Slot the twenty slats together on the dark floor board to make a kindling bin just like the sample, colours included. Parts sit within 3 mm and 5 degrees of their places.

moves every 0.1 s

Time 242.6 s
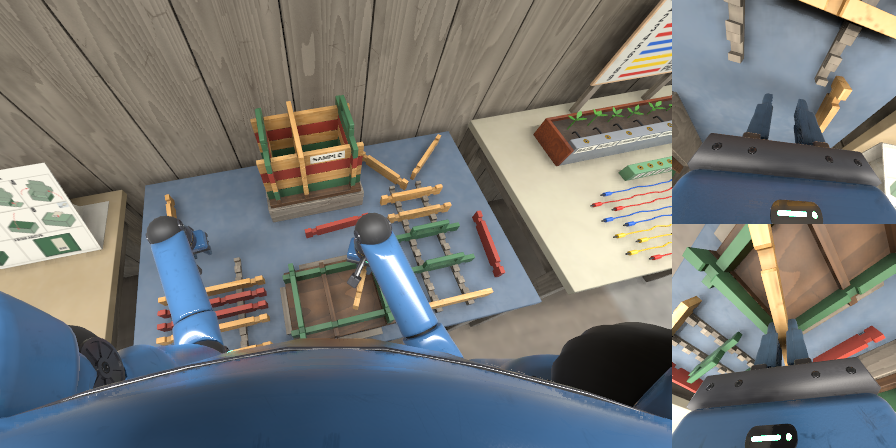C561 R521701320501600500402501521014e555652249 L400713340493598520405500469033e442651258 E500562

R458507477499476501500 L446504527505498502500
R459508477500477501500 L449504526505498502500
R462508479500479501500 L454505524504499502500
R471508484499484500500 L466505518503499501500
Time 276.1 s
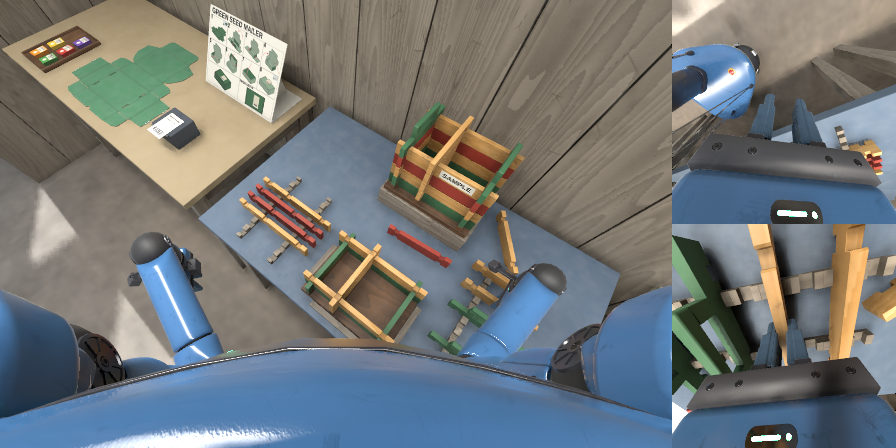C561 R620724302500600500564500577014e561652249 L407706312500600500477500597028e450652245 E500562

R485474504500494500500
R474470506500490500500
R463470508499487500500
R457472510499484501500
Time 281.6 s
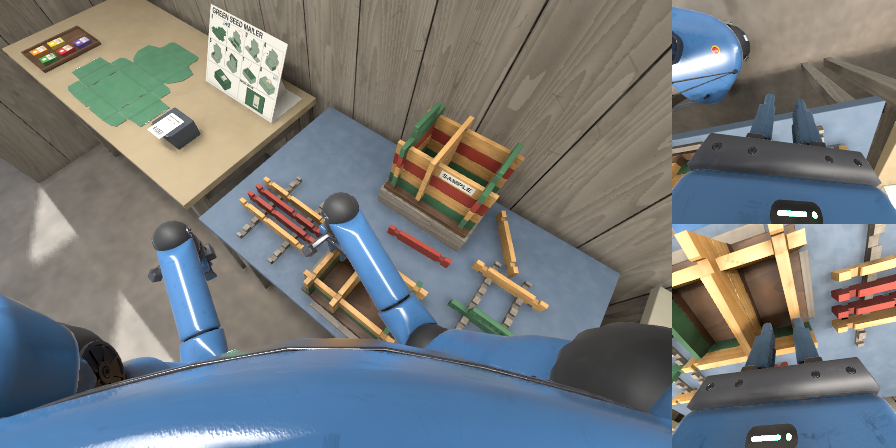C561 R508696331500600500429500570029e547650263 L415707323496600503447495585028e449652247 E500562

R550497495500517500500 L526503533504470502500
R555501494500519500500 L525502533504470502500
R556502494499519500500 L525502532505470501500
R556503494499519499500 L525503533506470500500
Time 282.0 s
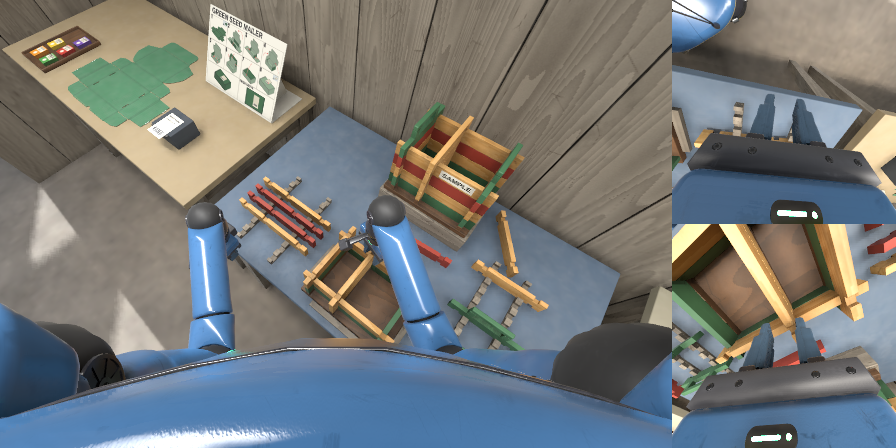C561 R532696328499600500452500587033e554652254 L426709338491599507415489552028e447652254 E500562

R556506494500519499500 L525503533506470500500
R556508494500519499500 L525503532506471500500
R556510494500519499500 L525503533507471500500
R556511494500518499500 L525503533507470500500
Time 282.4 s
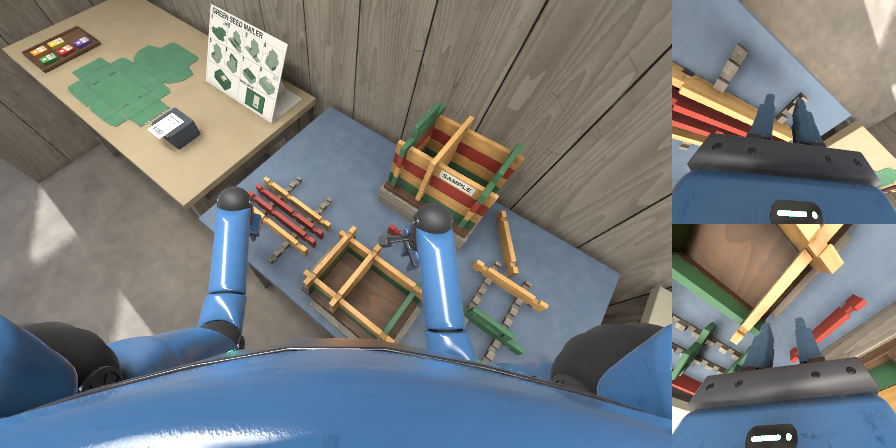C561 R556700325499600500479500598033e557652247 L438710352486598511401485508028e448651265 E500562

R556511494500518499500 L526502533507470499500
R556511494500519499500 L525502532508471499500
R556511494500519499500 L525503532508471499500
R556511494500519499500 L525503533509470499500
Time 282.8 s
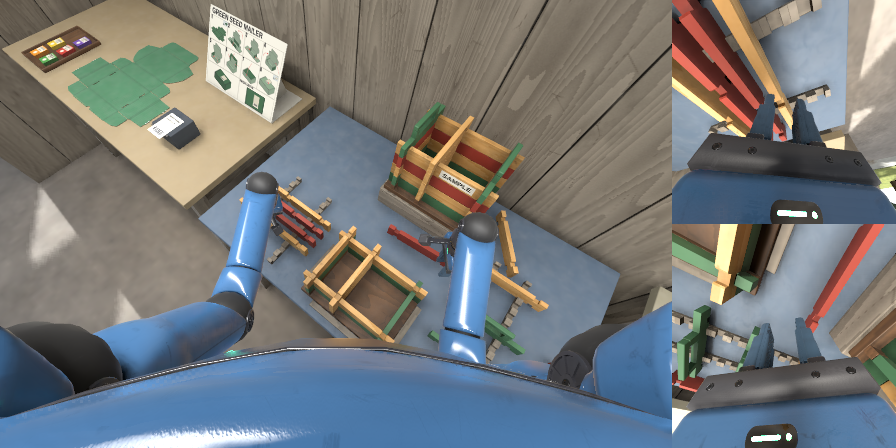C561 R581705322499600500507500600033e557652246 L449712367481597515408488462028e452647277 E500562

R556511494500519499500 L525502533509471498500
R557511495500519498500 L524503531509473498500
R557510495500519498500 L521503528508475498500
R556510494500519499500 L516504520506481498500
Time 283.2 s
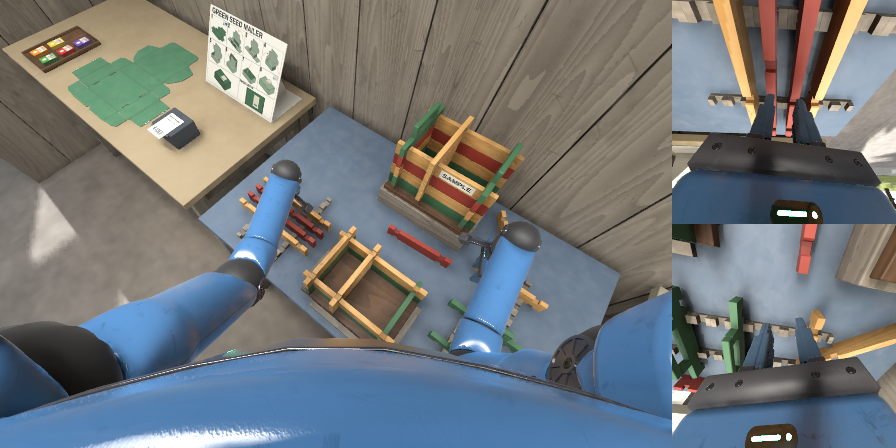C561 R605709319499600500536500593033e561652252 L459713380477595518430497428028e457640291 E500562

R556510494500519499500 L510504513505488498500
R553510494500518499500 L506503507503494499500
R549510494500516499500
R538509496500512499500
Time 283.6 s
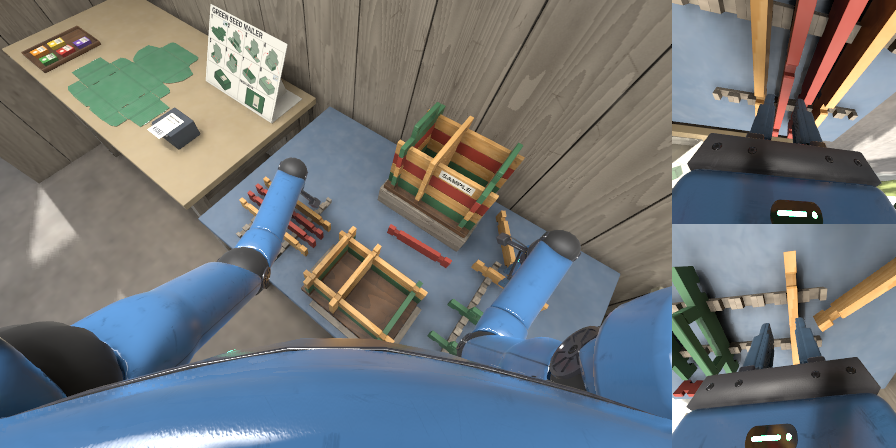C561 R627714317499600500559500581033e570650260 L461714383476595520436500423028e459637296 E500562

R525508498500508499500
R512505499500504499500
R505502500500502499500
hold
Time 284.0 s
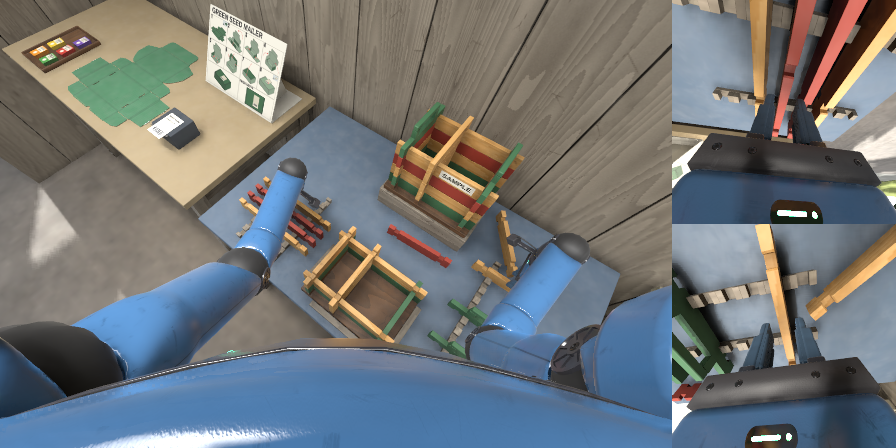C561 R633716316500600500563500577033e574649262 L461714383476595520436500423028e459637296 E500562

R500500500500500500500 L500500500
hold
hold
R501505500
R501510499
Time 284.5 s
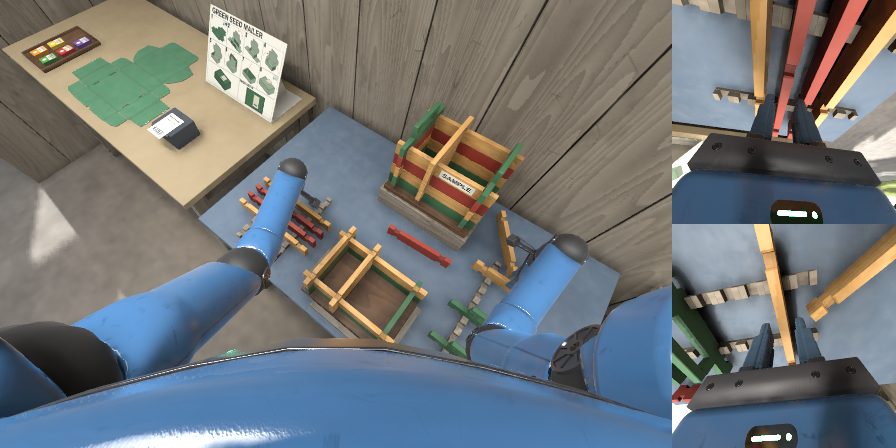C561 R633718316500600500563500577033e575649262 L461715383476595520436500423028e459637296 E500562

R500515499
R500517500
R500515500
R500510500
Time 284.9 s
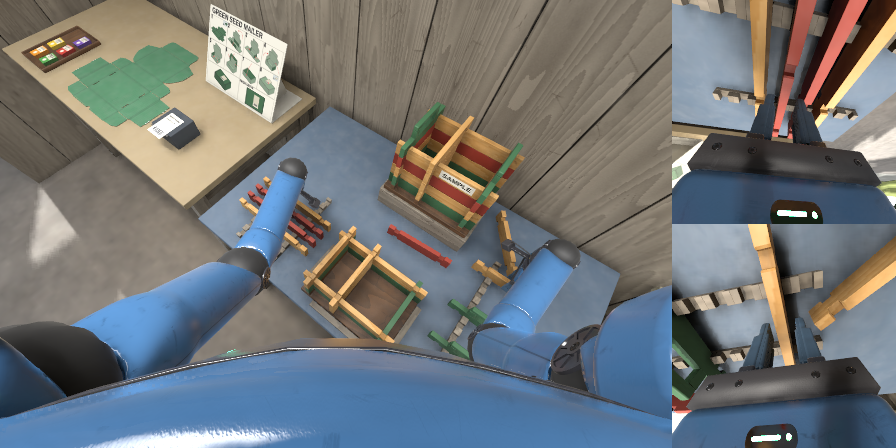C561 R633725316500600500563500577033e576649263 L461715383476595520436500423028e459637296 E500562

hold
R500501500
R499500500500500500467
hold
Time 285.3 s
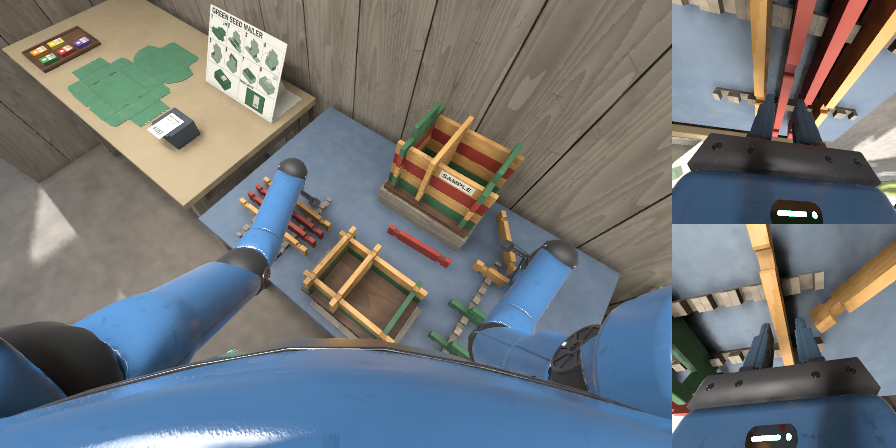C561 R633725316500600500563500577033e576649263 L461715383476595520436500423028e460637296 E500562

R500500499
hold
hold
hold
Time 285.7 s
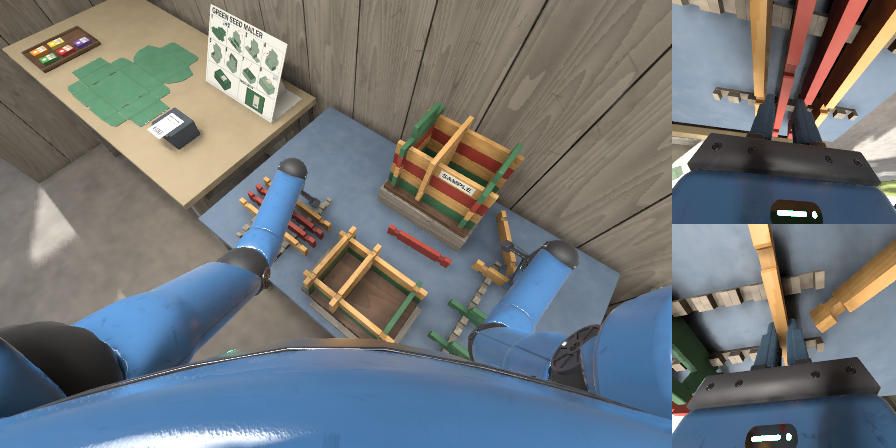C561 R633725316500600500563500577014e576649263 L461715383476595520436500423028e459637296 E500562

hold
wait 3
R498489500500499500500
R494478499500497500500
R484472496500492500500
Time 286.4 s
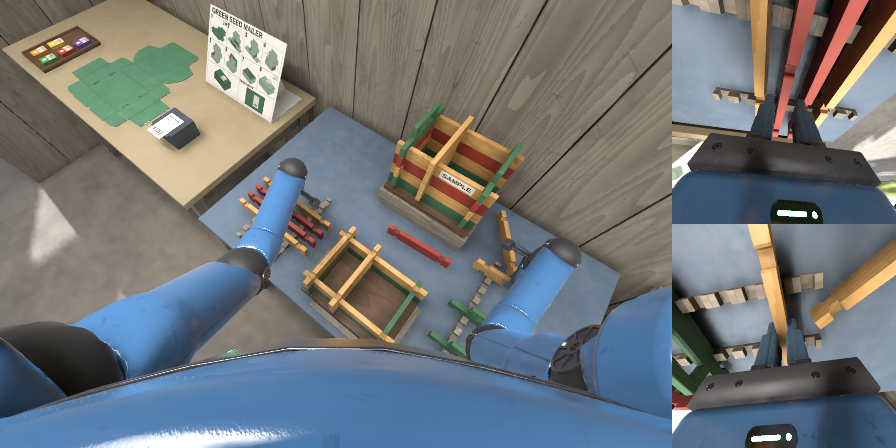C562 R631721316500600500562500579014e574649262 L461715383476595520436500423028e459637296 E500562

R472470492500486500500
R463471489500480500500
R456474488499477500500
R454475488499476501500
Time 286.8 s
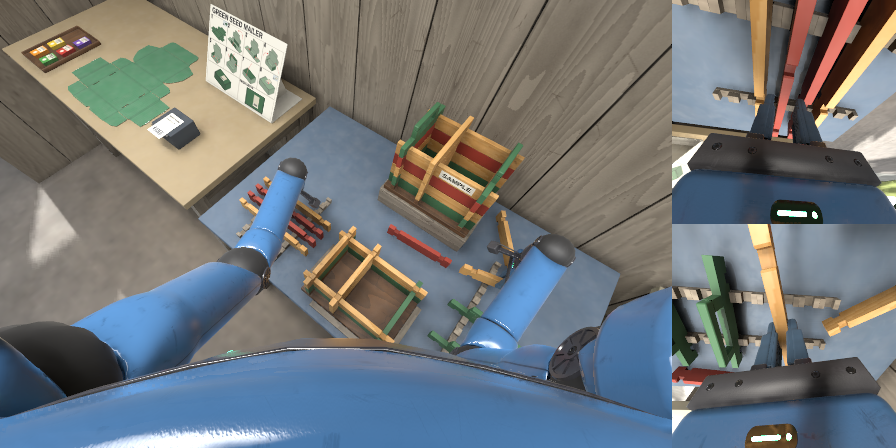C561 R616708312501600500538500593014e563652252 L461715383476595520436500423028e460637296 E500562

R454475488500476501500
R454476488500476501500
R453478487500476501500
R452485487500475501500
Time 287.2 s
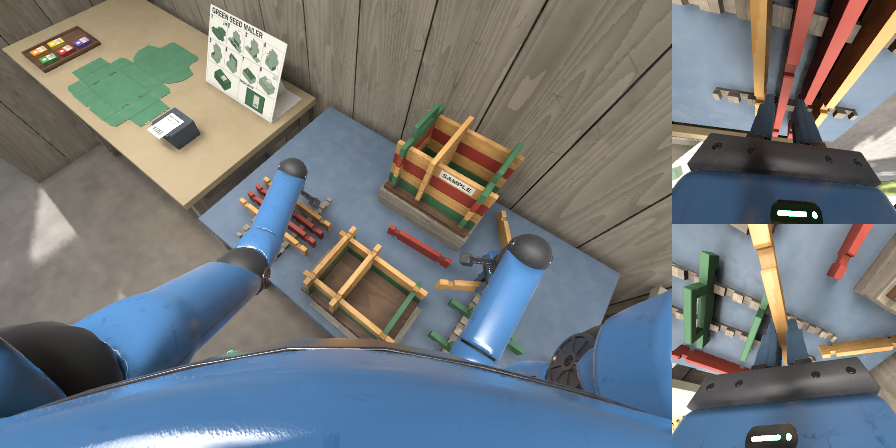C561 R596697307500600500502500600014e553652240 L461715383476595520436500423028e459637296 E500562

R451492487500474501500
R450496487500474501500
R450498486500474500500
R450499486500473500500
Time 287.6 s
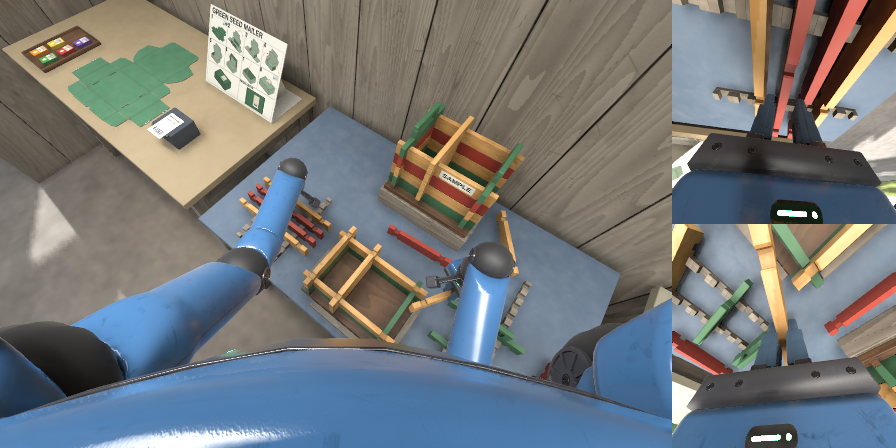C561 R574695301501600500463500593014e551650225 L461715383476595520436500423028e460637296 E500562

R450499487500474501500
R451500487500474501500
R454500488500476501500
R464502491499481501500
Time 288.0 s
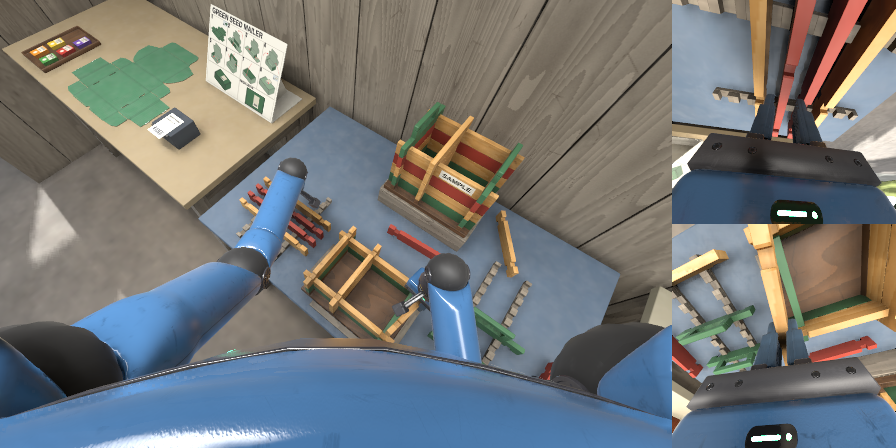C561 R553694295501600500431501572014e560647216 L461715383476595520436500423028e460637296 E500562

R476504494499488501500
R488506497500494501500
R496507499
R499505500
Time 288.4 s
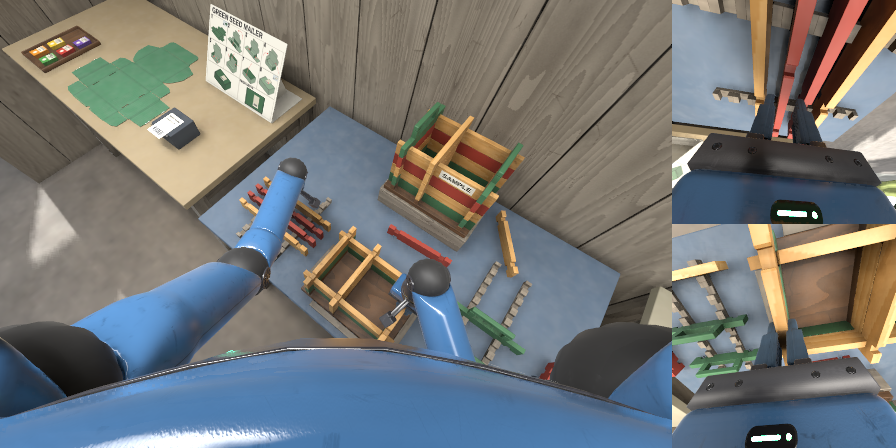C561 R546697293500600500423500563014e564647216 L461715383476595520436500423028e460637296 E500562

R500503500
hold
hold
hold
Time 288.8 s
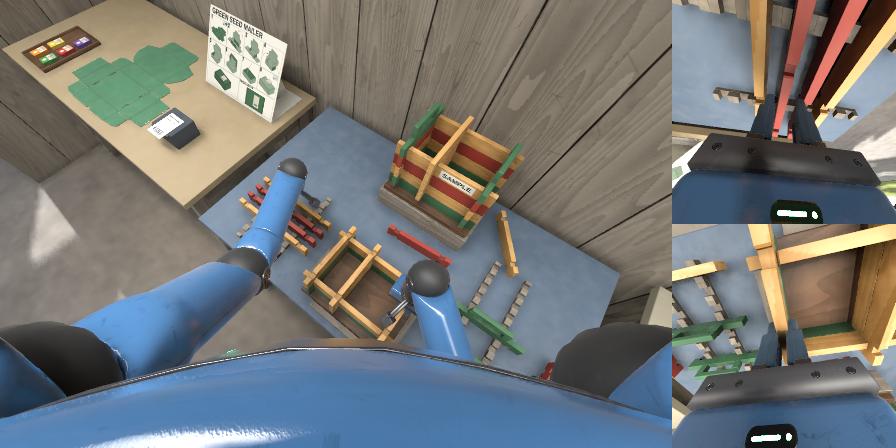C561 R546698294500600500423500563014e564647216 L461715383476595520436500423028e460637296 E500562

R500502500 L500505500500499500500
R500505500500500501500 L500511500
R500508499 L500516500
R500509499 L500519500
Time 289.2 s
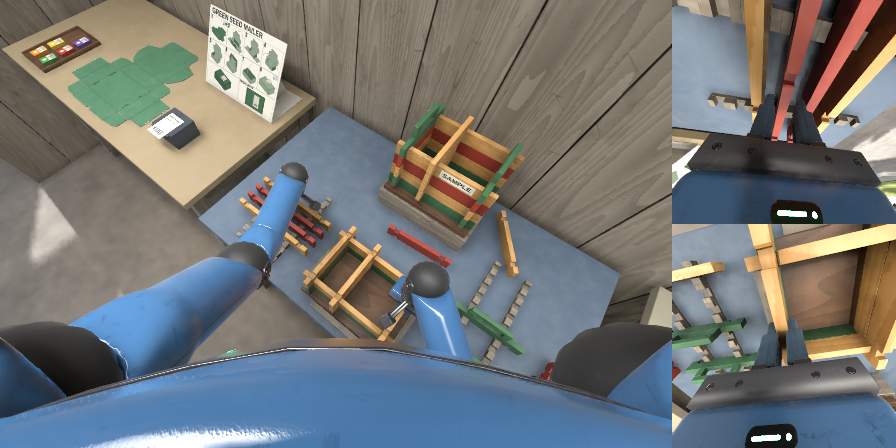C561 R546701293499600500423500563014e563647216 L461720383476595519437500422028e460635298 E500562

R500510500 L500515500
R500510500 L500510499
R499509500
R499506500 L500501500
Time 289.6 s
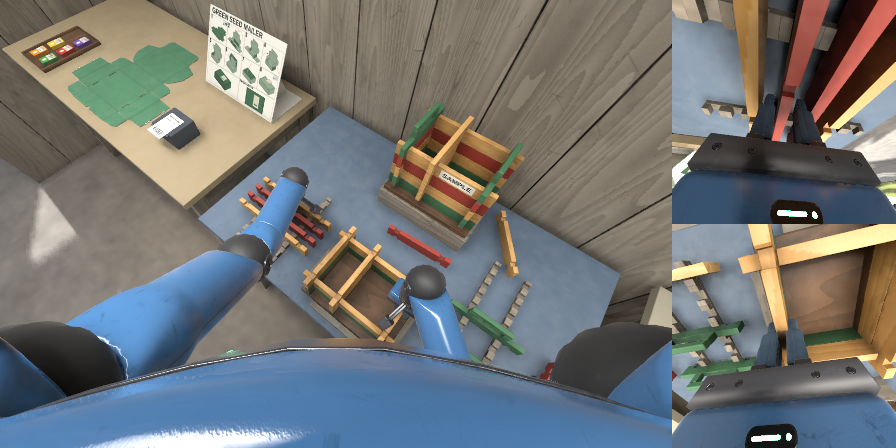C561 R546705293499600500423500563014e564647215 L461724383476595519437500422028e461633301 E500562

R500503500
hold
hold
R500501500500500500515 L500500500500500500472
hold
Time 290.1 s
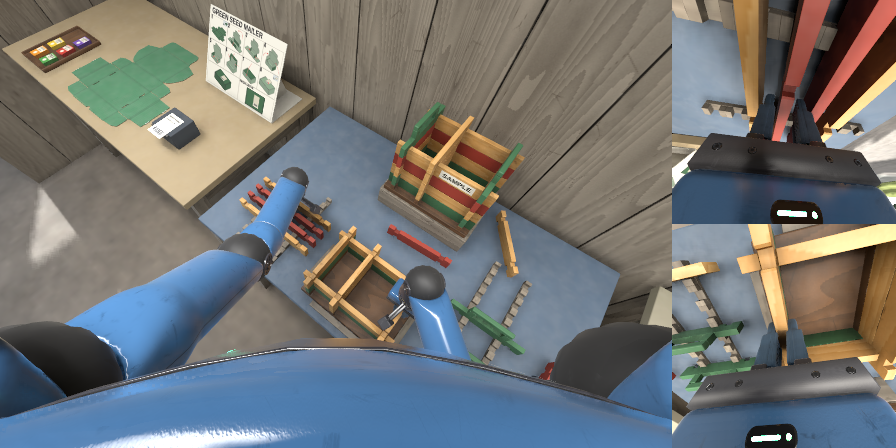C561 R546705294499600500423499563014e564647215 L461724383476595519437500422028e461633301 E500562

R500500500
hold
hold
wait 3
R501491500 L500489500
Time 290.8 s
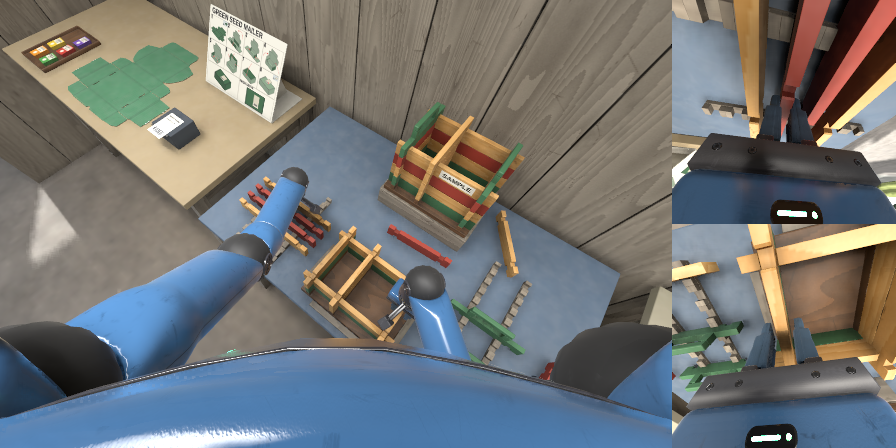C561 R546705294499600500423499563029e564647215 L461724383476595519437500422014e461633301 E500562

R504481502500499500500 L501479499500501500500
R512479507501498500500 L503471495498505500500
R521482513502496500504 L506467488496510500500
R534489521503494499500 L511470480493519501500
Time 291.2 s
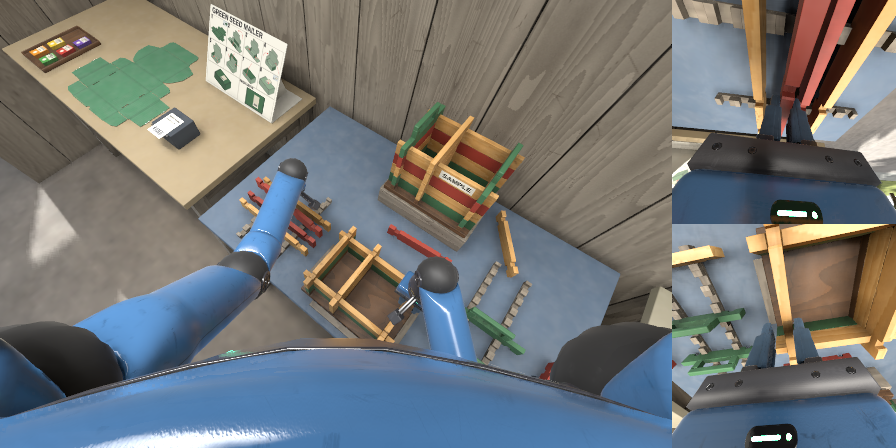C561 R551697297499600502421498561029e560648217 L463712380478596519431498428014e459639293 E500562

R545497528504492499500 L515476474491526501500
R550503531505491499500 L518480471490529500500
R551506532505491498500 L518481470490531500500
R550509531505491497500 L518481470490531500500
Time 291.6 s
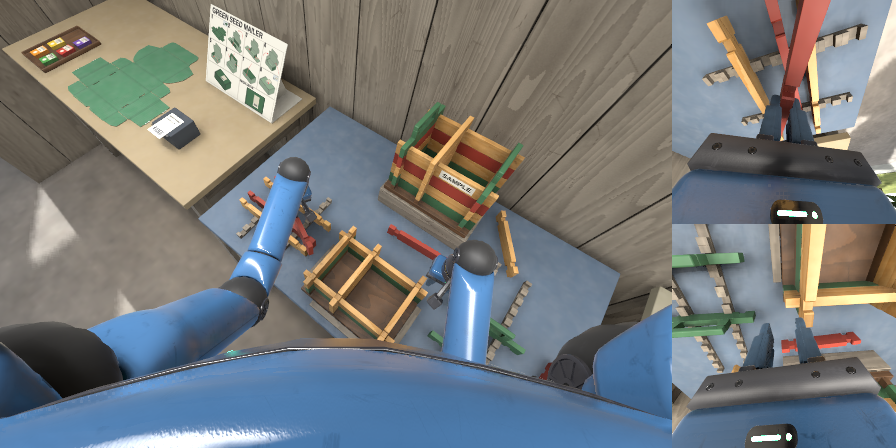C561 R572697310499600508413495550033e552651228 L470702368484598514407490464014e459644282 E500562

R550512531505491497500 L518480469491531499500
R550513531505491497500 L518480469492532498500
R550512531505491497500 L519481469492532498500
R549512532505491498500 L518481470493532498500
